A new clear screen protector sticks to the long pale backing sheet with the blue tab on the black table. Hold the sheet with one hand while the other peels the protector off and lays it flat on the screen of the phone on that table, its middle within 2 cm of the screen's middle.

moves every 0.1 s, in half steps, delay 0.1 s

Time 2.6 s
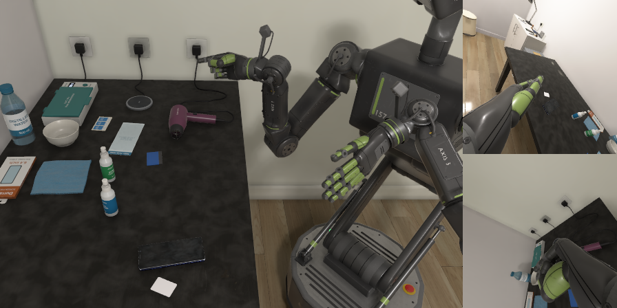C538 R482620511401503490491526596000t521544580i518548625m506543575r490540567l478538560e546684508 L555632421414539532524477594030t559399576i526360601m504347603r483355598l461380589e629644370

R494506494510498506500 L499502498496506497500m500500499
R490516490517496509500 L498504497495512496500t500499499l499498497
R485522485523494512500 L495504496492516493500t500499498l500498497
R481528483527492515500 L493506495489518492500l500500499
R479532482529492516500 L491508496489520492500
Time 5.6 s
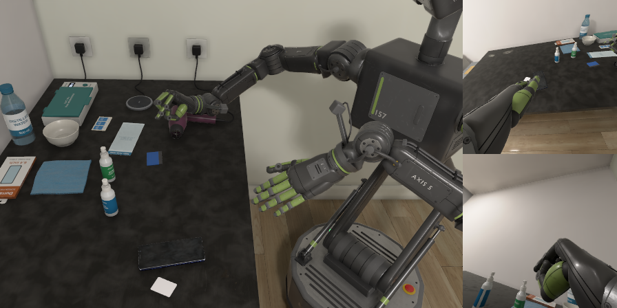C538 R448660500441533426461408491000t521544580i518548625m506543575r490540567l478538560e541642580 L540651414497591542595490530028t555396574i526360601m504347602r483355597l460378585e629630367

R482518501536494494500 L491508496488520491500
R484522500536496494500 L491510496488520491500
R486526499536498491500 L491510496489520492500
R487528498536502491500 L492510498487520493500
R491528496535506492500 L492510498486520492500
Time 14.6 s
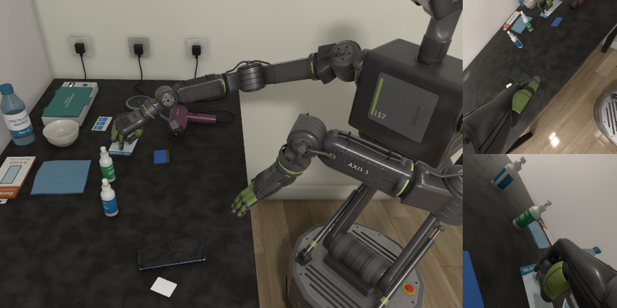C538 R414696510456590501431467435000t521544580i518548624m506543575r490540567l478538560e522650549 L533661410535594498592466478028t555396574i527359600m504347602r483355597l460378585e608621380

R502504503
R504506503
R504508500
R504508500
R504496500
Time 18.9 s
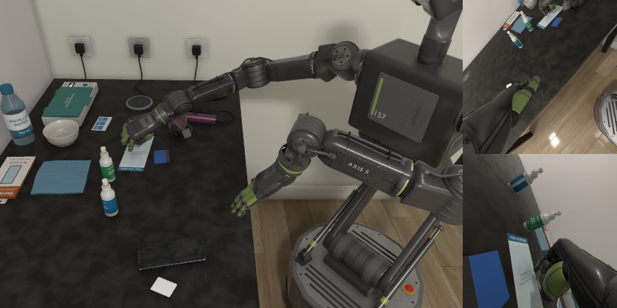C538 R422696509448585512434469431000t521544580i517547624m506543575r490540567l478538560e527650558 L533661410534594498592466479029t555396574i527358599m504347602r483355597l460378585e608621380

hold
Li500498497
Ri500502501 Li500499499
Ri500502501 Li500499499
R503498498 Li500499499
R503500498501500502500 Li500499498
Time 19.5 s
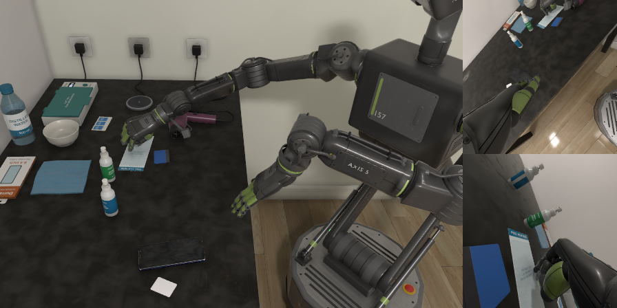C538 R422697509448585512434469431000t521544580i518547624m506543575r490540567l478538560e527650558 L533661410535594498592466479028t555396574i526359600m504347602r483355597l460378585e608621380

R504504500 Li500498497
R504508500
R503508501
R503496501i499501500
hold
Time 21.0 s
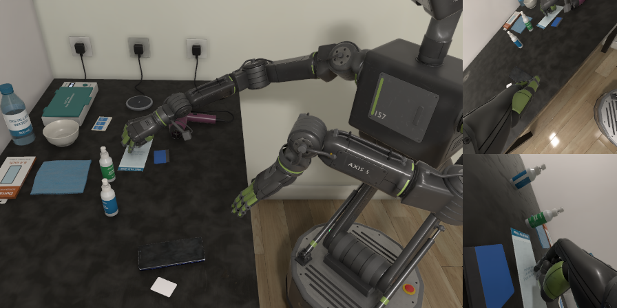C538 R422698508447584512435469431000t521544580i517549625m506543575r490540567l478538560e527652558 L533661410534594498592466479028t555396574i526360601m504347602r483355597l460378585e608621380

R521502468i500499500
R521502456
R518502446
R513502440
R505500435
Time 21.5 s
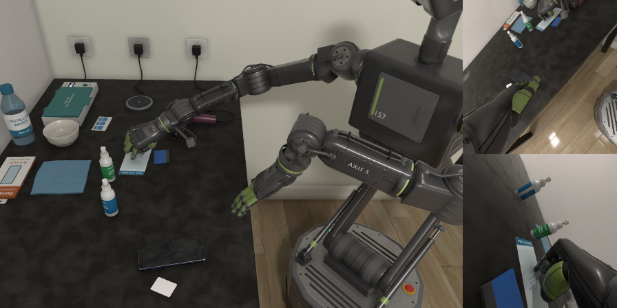C538 R426698496447584512435469431000t521544580i517547624m506543575r490540567l478538560e527656553 L533661410534594498592466478028t555396574i526360601m504347602r483355597l460378585e608621381

R503500435
R503500435i499501500
R504500434
R505500435i499502501
R506500442
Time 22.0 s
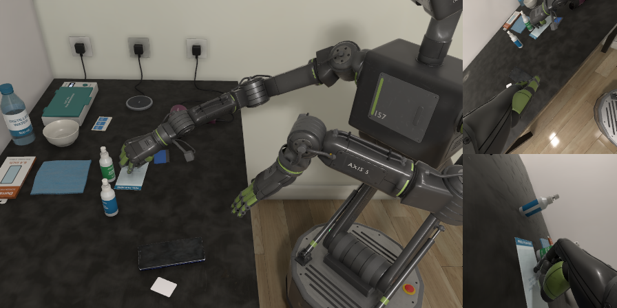C538 R426698479448584512435469431000t521544580i517546624m506543575r490540567l478538560e524661540 L533661410535594498592466478028t555396574i526359601m504347602r483355597l460378585e608621381

R507500450i499503501
R506500465
R505500476
hold
R503498496i500499500
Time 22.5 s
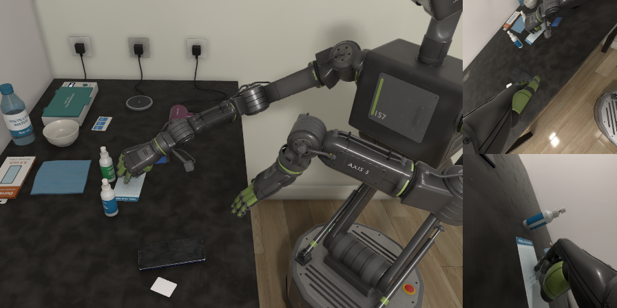C538 R427698471448584512435469431000t521544580i517550625m506543575r490540567l478538560e524662533 L533661410534594498592466479028t555396574i526359601m504347602r483355597l460378585e608621381

hold
Ri500498499
R503500498
R504502495
R503502489i499501500
R505502481
R508502477i499502501
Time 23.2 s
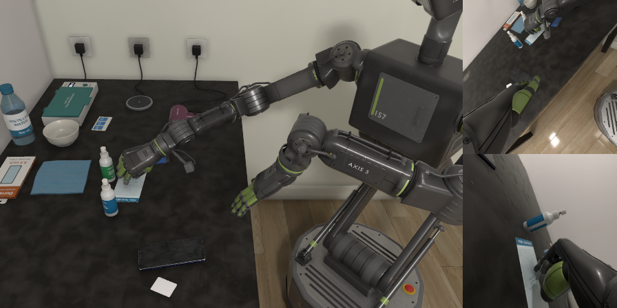C538 R427698469447584512435469431000t521544580i517549625m506543575r490540567l478538560e524662531 L533661410534594498592466478028t555396574i526359601m504347602r483355597l460378585e608621381

R515500473i500496499
R525500475
R539500480
R552500487
R563500486i500497499
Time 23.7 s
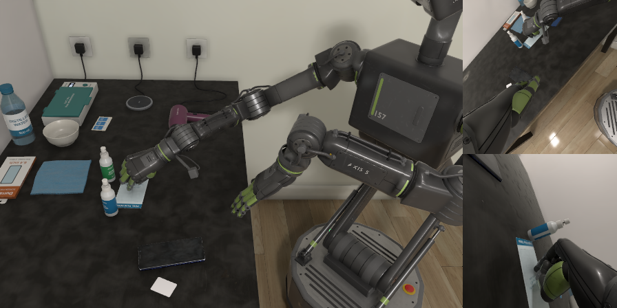C538 R433698463447584512435469431000t521544580i517548625m506543575r490540567l478538560e526666531 L533661410535594498592466478028t555396574i526359601m504347602r483355597l460378585e608621381

R570502482
R576500485
R581500489
R581500494
R581500494i500499500
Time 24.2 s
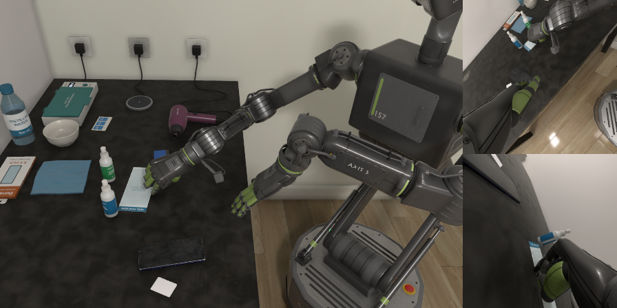C538 R453698460447584512435469431000t521544580i517547624m506543575r490540567l478538560e532672537 L533661410535594498592466479028t555396574i526359600m504347602r483355597l460378585e608621381

R582500496
R581500494
R583500493i499500500
R583500493i500501500
R584500495
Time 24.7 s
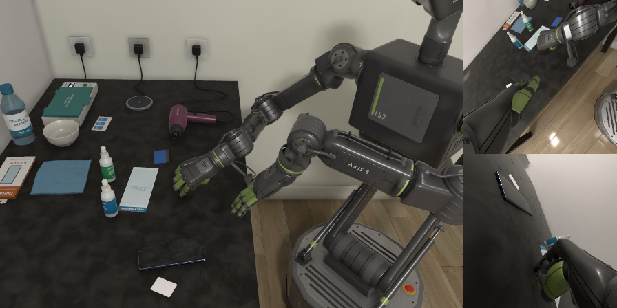C538 R474698458447584512435469431000t521544580i517547624m506543575r490540567l478538560e539678541 L533661410535594498592466478028t555396574i526359600m504347602r483355597l460378585e608621381

R581500494
R572500494
R561500494
R545500495
R530500497i499502501
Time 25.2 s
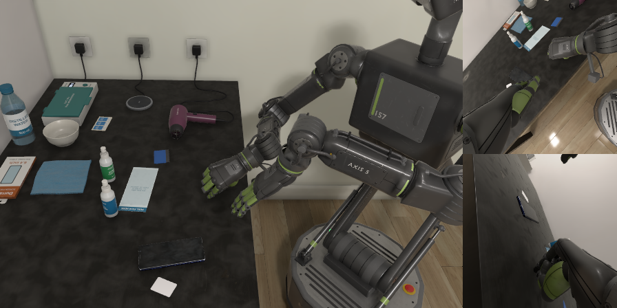C538 R492698457447584512435469431000t521544580i518546624m506543575r490540567l478538560e544682541 L533661410535594498592466478028t555396574i526359600m504347602r483355597l460378585e608621381

R516500500
R507500501i499502501
hold
hold
R502494499
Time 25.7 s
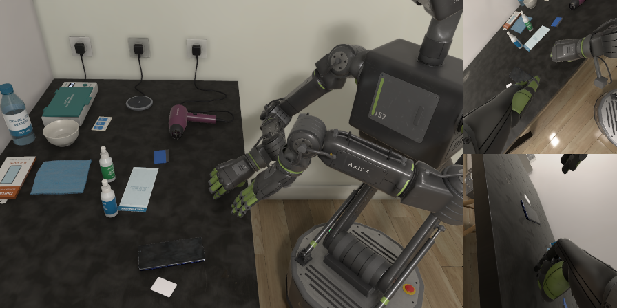C538 R495698457447584512435469431000t521544580i517549625m506543575r490540567l478538560e545683541 L533661410534594498592466479028t555396574i526359600m504347602r483355597l460378585e608621381

R500486500i500499500
R485476502
R467472502500500500500
R445474508499498498500
R427480513498496497500
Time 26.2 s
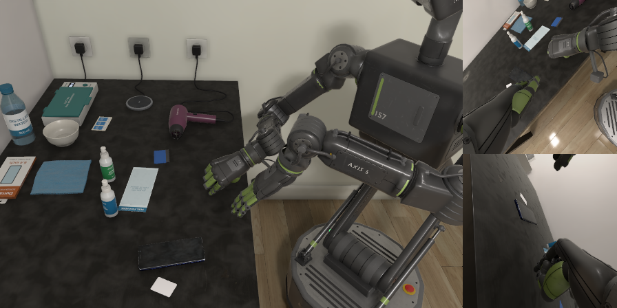C538 R488694457448585512435470431000t521544580i517547624m506543575r490540567l478538560e541680541 L533661410534594498592466478028t555396574i526359600m504347602r483355597l460378585e608621381

R415488515496496497500
R409494518495496498500
R409496518496494497500
R409494518495494496500
R408496519494494497500
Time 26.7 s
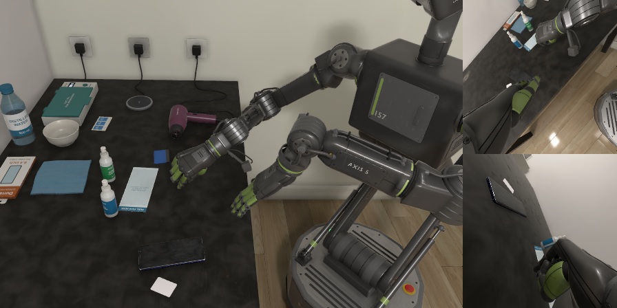C538 R463692462451587507437470429000t521544580i517547624m506543575r490540567l478538560e534672544 L533661410534594498592466478028t555396574i526359600m504347602r483355597l460378585e608621381

R408498519495494498500
R409498521496494497500
R414500518496494497500
R428508515497496499500
R448516509497498499500
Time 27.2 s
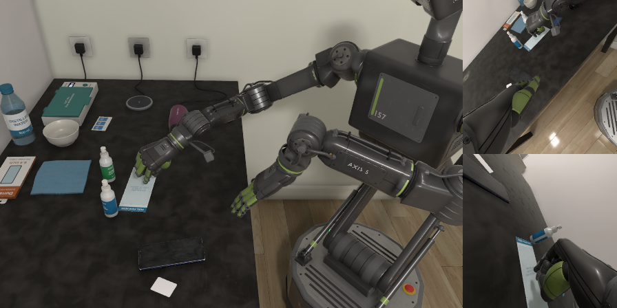C538 R439693467453589501439469427000t521544580i517547624m506543575r490540567l478538560e526664540 L533661410534594498592466478028t555396574i526359600m504347602r483355597l460378585e608621380

R468516504
R483510503
R494504501
hold
hold
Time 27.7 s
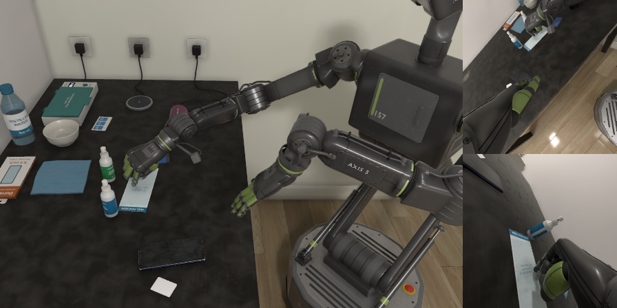C538 R433697467454589500439468427000t521544580i517547624m506543575r490540567l478538560e525663537 L533661410534594498592466478028t555396574i526359600m504347602r483355597l460378585e608621380

hold
R503498498501500502500
R503500498
R504504500
R503506501
R502508499
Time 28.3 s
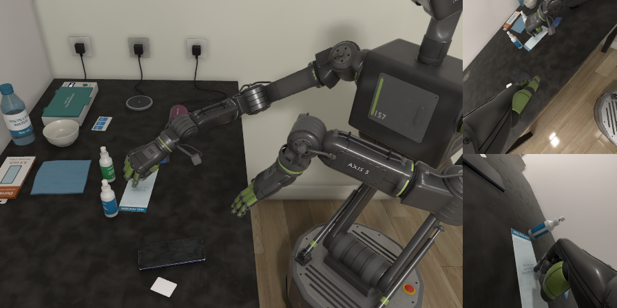C538 R433698467453588500440468427000t521544580i517547624m506543575r490540567l478538560e525664536 L533661410535594498592466479028t555396574i526359600m504347602r483355597l460378585e608621380

R502508499
R503496501
Li500499499
hold
hold
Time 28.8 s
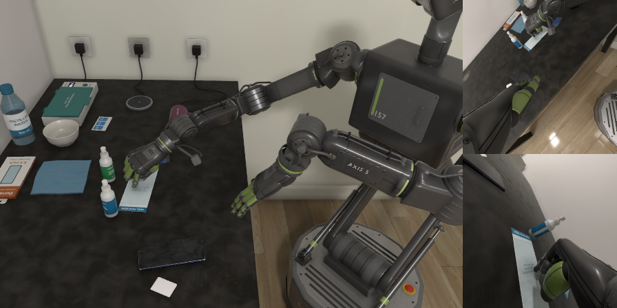C538 R433698467453588500440468427000t521544580i517547624m506543575r490540567l478538560e525664536 L533661410535594498591466478029t555396574i526358599m504347602r483355597l460378585e608621381

Li500499498
hold
R503500501
R503504501 Li500500499
R504506500
R506508499 Li500499499
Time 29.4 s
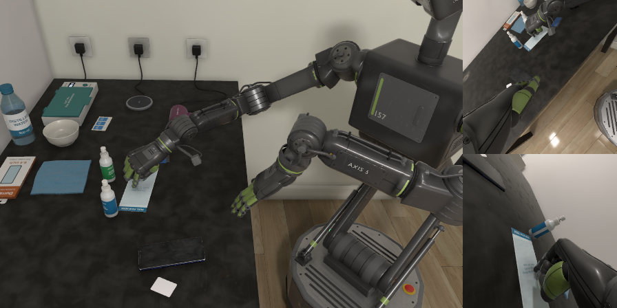C538 R433698467453588500440468427000t521544580i517547624m506543575r490540567l478538560e526664536 L533661410534594498592466479027t555396574i526361602m504347602r483355597l460378585e608621380

R511508499 Li501496495
R518508499
R527508499
R536506498 Li500497496
R542506497
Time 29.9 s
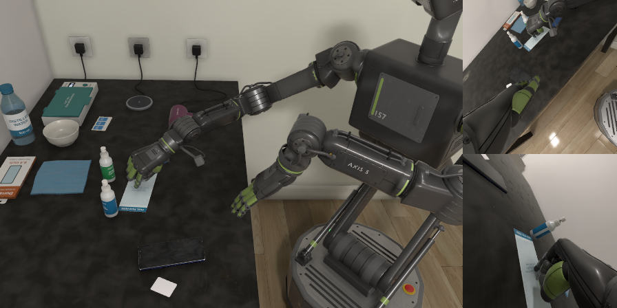C538 R437698467452588500440467427000t521544580i517549625m506543575r490540567l478538560e528666539 L533661410535594498592466478028t555396574i526360601m504347602r483355597l460378585e608621381

R549506498
R555506497i500498499
R563506497
R565506498i500499500
R564506496
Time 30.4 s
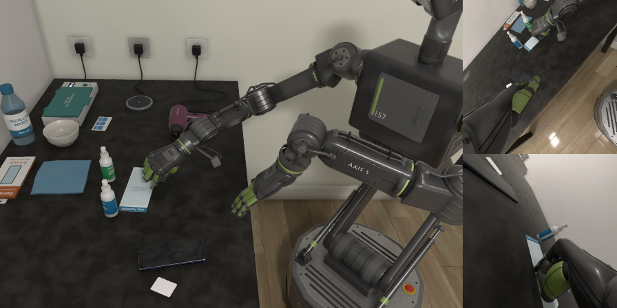C538 R450698466452588500440467427000t521544580i517547624m506543575r490540567l478538560e533670546 L533661410535594498592466479028t555396574i526360601m504347602r483355597l460378585e608621381

R566506495i500501500
R567506497i500499499
R565506498
R563506497i500501500
R564506496i500501500
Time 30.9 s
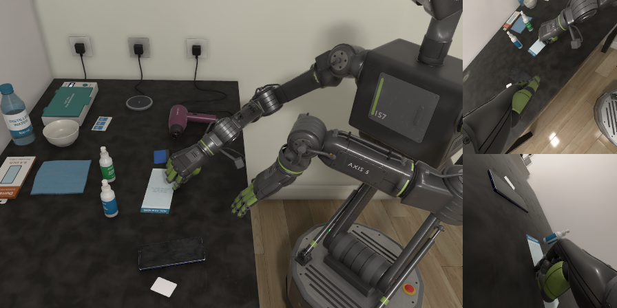C538 R467698466452588500440467427000t521544580i517548624m506543575r490540567l478538560e539674551 L533661410535594498592466478028t555396574i526360601m504347602r483355597l460378585e608621381

R567506497
R564506496
R560506497
R555506497i500501500
R549506498
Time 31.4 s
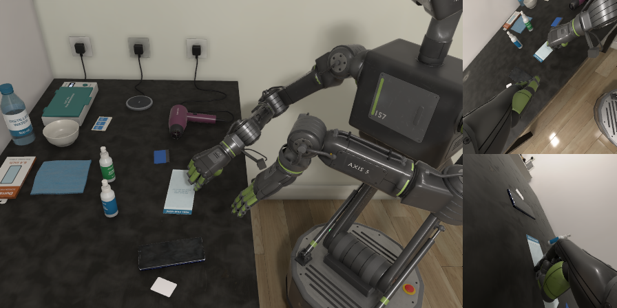C538 R482698465452588500440467427000t521544580i517548624m506543575r490540567l478538560e545678554 L533661410535594498592466478028t555396574i526360601m504347602r483355597l460378585e608621381

R538506499i500502500
R529506498
R520506498
hold
hold
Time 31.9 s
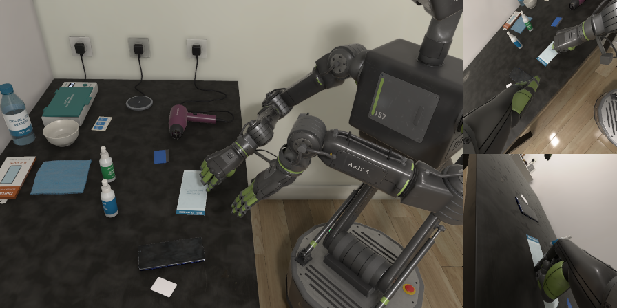C538 R489698465452588500440467427000t521544580i517549625m506543575r490540567l478538560e547679554 L533661410535594498592466478028t555396574i526360601m504347602r483355597l460378585e608621381

Ri500502500
hold
R506502499i500503500
R506494499
R502480503501496497500
R494460510503490496500i499503501
R492450514503486494500i499502501
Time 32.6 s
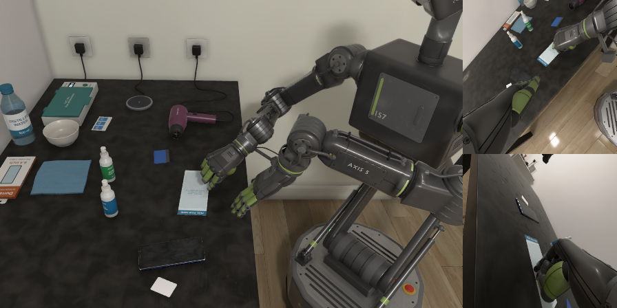C538 R489694465454589499442470424000t521544580i517548625m506543575r490540567l478538560e544676556 L533661410535594498592466478028t555396574i526359601m504347602r483355597l460378585e608621381

R492458514503486494500i499500500
R492472511502488495500i500498499
R497484506
hold
Ri500499500
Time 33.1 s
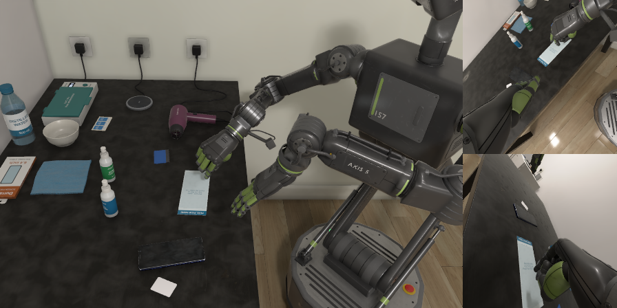C538 R487688468458591497447473420000t521544580i517548624m506543575r490540567l478538560e540669560 L533661410534594498592466478028t555396574i526359601m504347602r483355597l460378585e608621381

Ri500498500
Ri500500501
hold
R502500499
hold
hold
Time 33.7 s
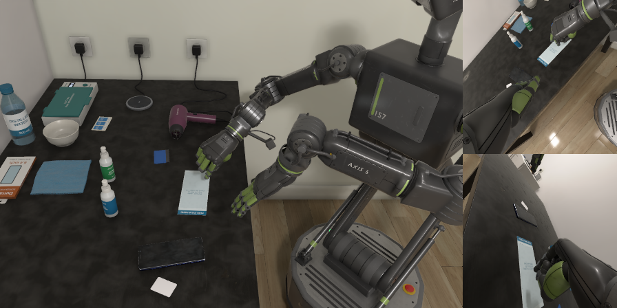C538 R487689468458591497447473420000t521544580i517547624m506543575r490540567l478538560e540669560 L533661410535594498592466478028t555396574i526359601m504347602r483355597l460378585e608621381

hold
Rt500501501i499503501
Rt500500513i498516504
Rt497485535i497536504
Rt495458541i498546500
Rt495447527i500541496l501501500
Rt498464509i501525495
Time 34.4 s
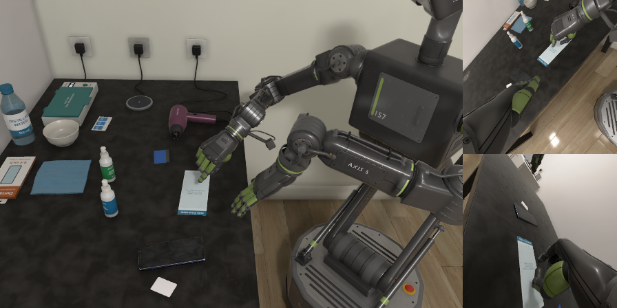C538 R487689468458591497447473420033t517518622i515588628m506543575r490540567l478538560e540669560 L533661410535594498592466478028t555396574i526359600m504347602r483355597l460378585e608621381

Rt499482498
Rt499493498
hold
hold
hold
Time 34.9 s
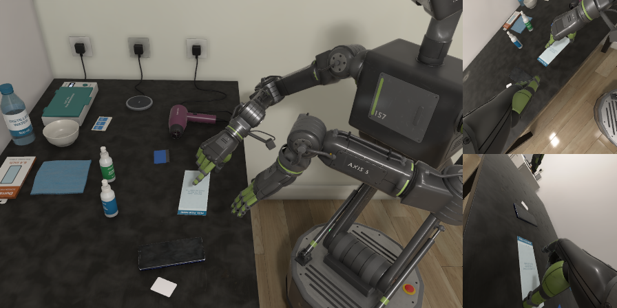C538 R487689468458591497447473420071t515488623i515604624m506543575r490540567l479539560e540669560 L533661410535594498592466478028t555396574i526359600m504347602r483355597l460378585e608621381

R500500504501494497500t500506501i499493501 L496506509501502502500
R497502506502488495500t500511501i499488501 L489514522500502504500
R494504510504482491500t501514500i500489500 L480524534501504506500
R493502513506478490500t500512497i500494498 L473530542502506508500
R492504514507474487500t500511491i500491488 L470534549503506510500
